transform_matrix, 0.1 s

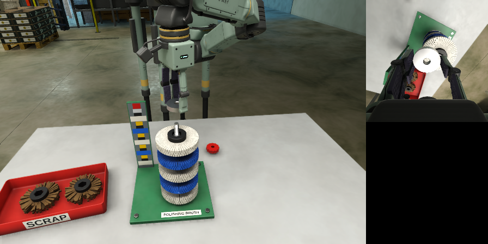R 624 -400 302, -1 0 -100, 99 -13 -1, 52. Base. Camera 1049 -675 563, -69 47 -54, 58 82 -3
matrix: 0.133 0.991 -0.006 0.624 0.991 -0.133 -0.002 -0.400 -0.002 -0.006 -1.000 0.302; gripper: 0.052
base: 0.000 0.000 0.000

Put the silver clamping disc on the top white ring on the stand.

matrix: -0.010 1.000 0.001 0.645 1.000 0.010 0.003 -0.417 0.003 0.002 -1.000 0.298; gripper: 0.043
